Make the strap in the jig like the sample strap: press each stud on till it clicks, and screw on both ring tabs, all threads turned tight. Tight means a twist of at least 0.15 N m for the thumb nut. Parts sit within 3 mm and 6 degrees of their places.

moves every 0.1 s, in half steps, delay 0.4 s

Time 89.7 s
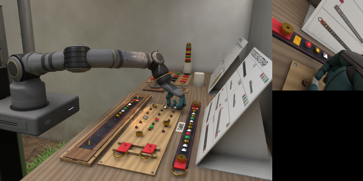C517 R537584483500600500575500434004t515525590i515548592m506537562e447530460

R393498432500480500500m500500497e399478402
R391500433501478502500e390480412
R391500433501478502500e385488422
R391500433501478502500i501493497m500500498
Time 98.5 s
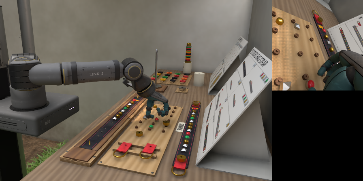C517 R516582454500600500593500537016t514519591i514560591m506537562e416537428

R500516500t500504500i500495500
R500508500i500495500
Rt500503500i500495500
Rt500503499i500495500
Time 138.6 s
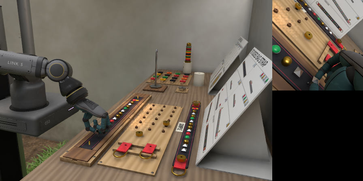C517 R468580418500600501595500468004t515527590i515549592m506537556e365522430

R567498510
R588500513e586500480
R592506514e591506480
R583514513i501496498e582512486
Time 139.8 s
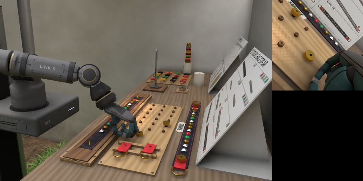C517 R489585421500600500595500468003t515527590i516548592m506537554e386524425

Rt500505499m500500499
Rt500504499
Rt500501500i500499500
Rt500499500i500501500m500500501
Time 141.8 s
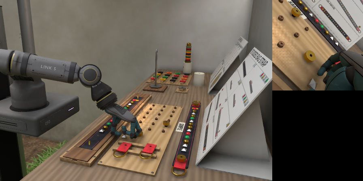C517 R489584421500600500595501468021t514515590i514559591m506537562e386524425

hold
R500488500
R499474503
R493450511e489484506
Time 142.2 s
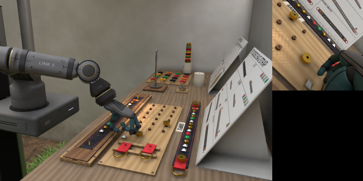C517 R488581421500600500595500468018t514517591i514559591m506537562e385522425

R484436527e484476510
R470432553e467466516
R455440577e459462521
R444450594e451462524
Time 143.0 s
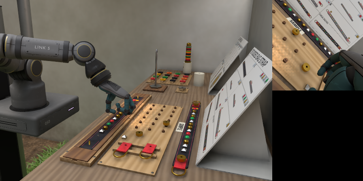C517 R483568430500600500595500468016t514519590i514559592m506537562e380516428

R475484543
hold
R494496508
hold
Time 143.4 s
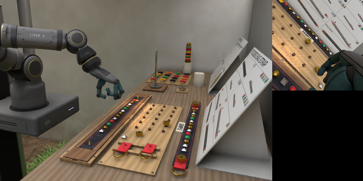C517 R474561446501600500595499468016t514519590i514559592m506537562e373511433

hold
hold
R498500488
R493500475
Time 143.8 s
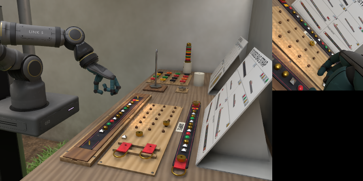C517 R472560450500600500595500468016t514519590i514559592m506537562e371510434

R486500450
R478500427
R473500406
R467500391e454542497
R465500385e459544498
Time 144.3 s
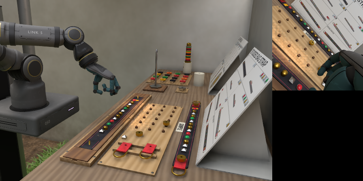C517 R471560448500600500595500468016t514519590i514559592m506537562e370511434

R463500386e465544498
R466500393e476536498
R471500406e484528497
R479500429e490520497
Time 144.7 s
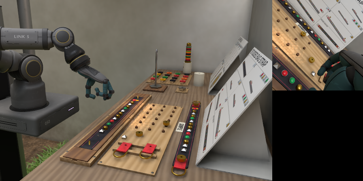C517 R467560434500600500595500468016t514519590i514559592m506537562e363516434

R487500452
R493500475
R498500488
hold
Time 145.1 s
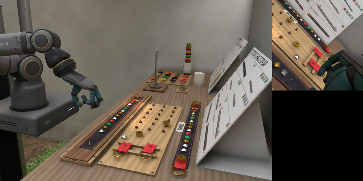C517 R460560416500600501595500468016t514519590i514559592m506537562e358523433

hold
hold
R515508505500488500500
R530518513500472500500
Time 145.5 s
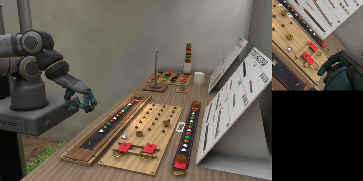C517 R458560410500600500595500468016t514519590i514559592m506537562e357524433

R550532520500450500500
R564542526500432500500
R577550530500420500500e585566457
R582554532500416500500e603568461
R585556536500414500500
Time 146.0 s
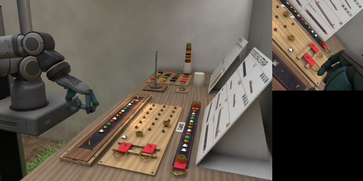C517 R460561410500600500597500474016t514519590i514559592m506537562e359526432

R583556536499414498500
R577552532499420498500
R565548528499430498500
R547540519499450498500
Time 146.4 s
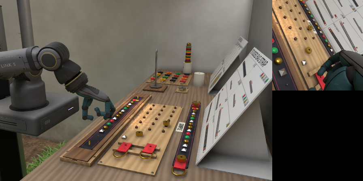C517 R472568415500600500599500516016t514519590i514559592m506537562e372535425

R528532513500470500500
R513520506500486500500
hold
hold
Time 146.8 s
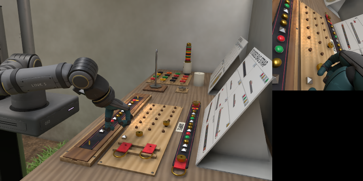C517 R485578420500600501580500560016t514519590i514559592m506537562e392542422

hold
hold
hold
R499498498
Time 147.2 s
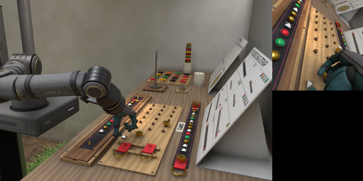C517 R489582422500600501571500571016t514519590i514559592m506537562e398544423

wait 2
R500512500t500502500i500495500e498512501
R500522500e498518501
R500524500t500502500i500495500
R500518500t501503500i501495500
Rt501503500i501495500
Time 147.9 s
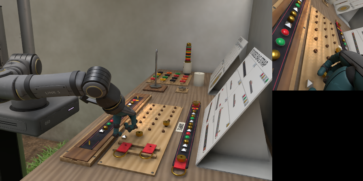C517 R489582421500600501571500571016t514519590i514559592m506537562e398544423

Rt501503500i501495500
Rt500503500i500495500
Rt500504500i500495500
R500492500t500500499i500499499
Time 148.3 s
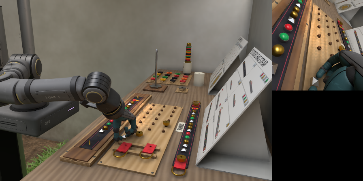C517 R489585421500600501571500570009t514523591i515552592m506537562e398547423

R497482499498502501500t500502498i501498498m500500499
R490470497500514500500t500504497i501495497m500500497
R480462497500532500500t500505498
R466470493500554500500t500506498i501494497m500500497e425480493
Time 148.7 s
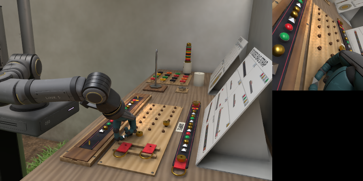C517 R489585421500600501571500571005t515525591i515548592m506537562e398547423

R456484490500570500500i501493497m500500497
R450494490500578500500
R448500491500582500500m500500497e398468511
R448500491502582499500
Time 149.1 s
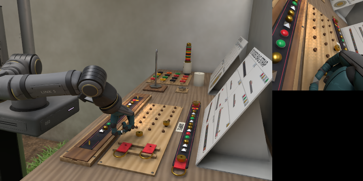C517 R487581421500600500578500562004t515526590i515548592m506537559e395545422

R448500491502580499500
R452500491502574499500m500500498
R459500491500566500500e453448523
R470502494500550500500
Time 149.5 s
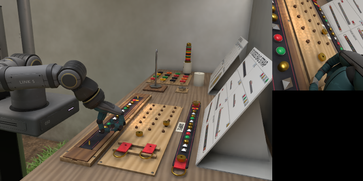C517 R478580419500600500598500521004t515526590i515548592m506537556e378540423

R482504496500534500500
hold
hold
R500500500
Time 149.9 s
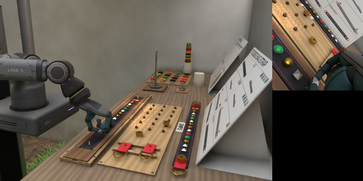C517 R470580418500600500598500479004t515526590i515548592m506537554e367531427

hold
hold
R501504504500514500500
R503506508500526500500
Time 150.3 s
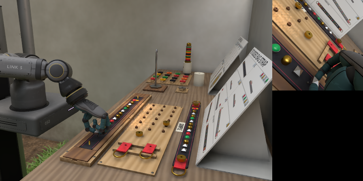C517 R468580418500600500595500468004t515526590i515548592m506537553e364528429

R503510508500526500500
R501510504
R501510502
R502510499
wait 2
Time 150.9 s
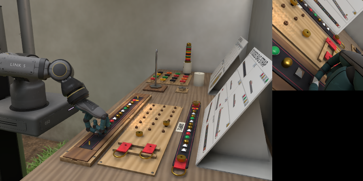C517 R468581419500600500591500459004t515526590i515548592m506537553e366525429

hold
hold
hold
R500502500
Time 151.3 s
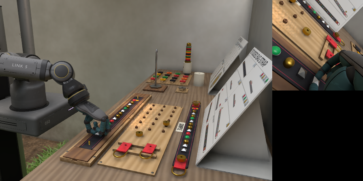C517 R469583419500600500590500456004t515526590i515548592m506537553e366525429

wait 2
Rt500503499i501496498
Rt500499500i500499500
Ri500501500
R501500502t500498500i500502500
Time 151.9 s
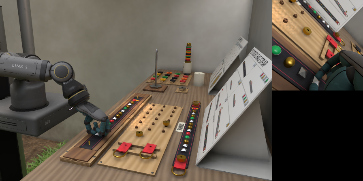C517 R469583419500600500590500457004t515526590i515548592m506537553e366525429

Rt500498500i500503500
Rt500497500i500503500
R502500499t499493501i499510500m500500503
Rt499495500m500500505
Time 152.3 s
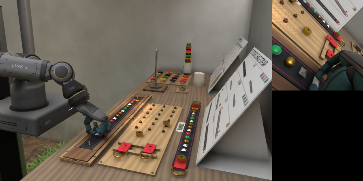C517 R469583419500600500590500457005t515525590i515549592m506537553e366525429

Rt499498500m500499506
Rm499500505
R500498500m499500504
R500494500
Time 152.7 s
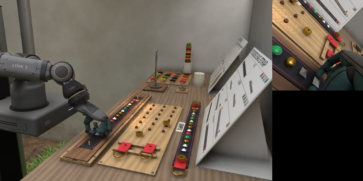C517 R469583419500600500590500457014t515520591i515556592m506537555e366525429

R502486499
R502480499
R491480505e487498505
R473486514e472500512
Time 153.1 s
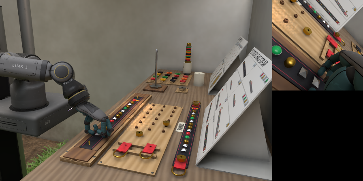C517 R469583419500600500590500457016t514519590i514560592m505536561e366525429

R466494517
R475500513
hold
hold
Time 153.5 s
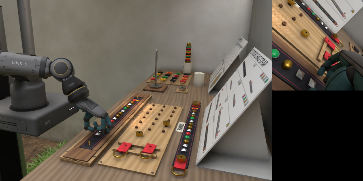C517 R468580420500600500590500457016t514519590i514560592m505537562e366524429

hold
hold
hold
R501502497
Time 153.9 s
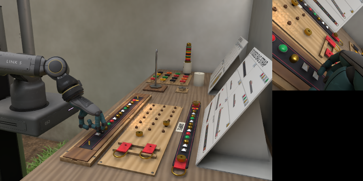C517 R464580422500600500590500457016t514519590i514560592m505537562e361525431

R501506497
R501512497
R502518499
R504522499i499500500
R502522499
Ri499501503
Ri499502504
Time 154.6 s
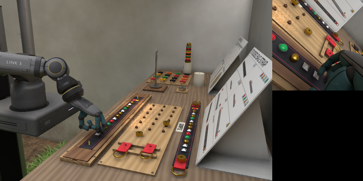C517 R464580421501600500590499457016t514519590i515559591m505537562e361525431

R498514501i499503505
Ri498503506
R500512500t500497500i498508506
R506498498t499494500i497512506
R518486491t499495500i497514506
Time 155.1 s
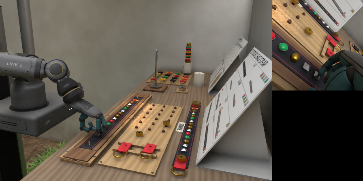C517 R465581421502600499590498457015t514519590i515558588m505537562e361525431

R553482475501496504500i497515505
R586484461501494502500i499504500e583506470
R610490450500492500500i501496497e607516466
R621498446500490500500i501494497e617524471
R626500442500490500500e620526480
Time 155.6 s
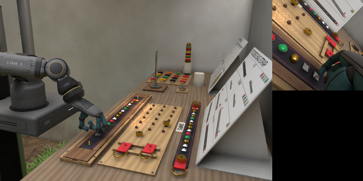C517 R465581421501600500590499456024t513514590i513565593m505537562e362525430

R625500445499490498500e624530490
R615502448497492499500e619528500
R600504454497494499500e605528507
R571512468497496499500
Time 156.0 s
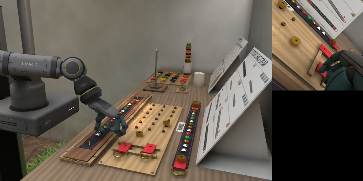C517 R481579413500600501592501460026t513513590i513567592m505537562e378526425

R544516480
R518514491
R507506495
hold
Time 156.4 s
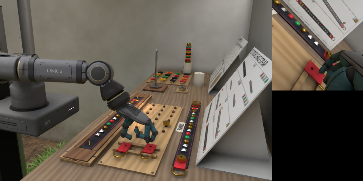C517 R501579404499600501594501465025t513513590i513565591m505537562e398531424

hold
hold
hold
hold
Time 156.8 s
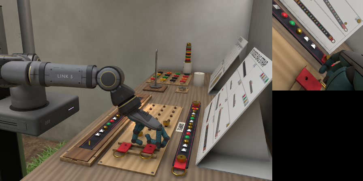C517 R506581401500600500594500466025t513513590i513565591m505537562e404533424

R500498500
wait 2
R500510500
R501522502
R501524502
R499518503
hold
R500502500
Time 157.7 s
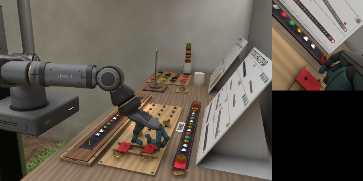C517 R506581401500600500594500466025t513513590i513565591m505537562e404534424

hold
hold
hold
Rt500502500i500497500
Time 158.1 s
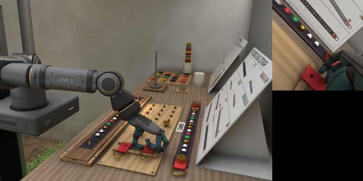C517 R506585401500600500594500466025t513513590i513565591m505537562e404535424

Rt501504500i501495500
hold
Ri501495500
Ri500495500
Rt500502500i500495500
Rt500503500i500495500
Rt500504500i500497500
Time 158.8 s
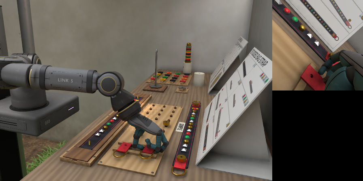C517 R506585401500600500594500466020t514516590i514561591m505537562e404535424

Rt500502499i500497499
Rt500505498i501494497m501500498
Rt501508497i502491495m501500497
hold
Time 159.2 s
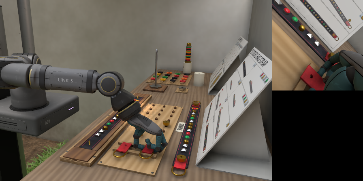C517 R506585401500600500594500466015t514519591i514556592m505536562e404535424

R500500500t501509497i502490496m500500497
hold
Rm500500497
hold
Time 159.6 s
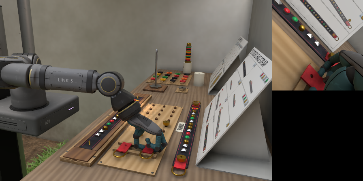C517 R506585401500600500594500466013t514520590i515556591m506537560e404535424

R500496500
R500488500m500500498
R494478500
R470472498
R439472496m500501498e439486490
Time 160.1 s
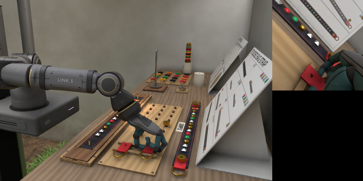C517 R506585401500600500594500466013t514521590i515556591m506537556e404535424

R402478494500498500500e402488488
R379486494e380494492
R364490493e365496502
R362494494
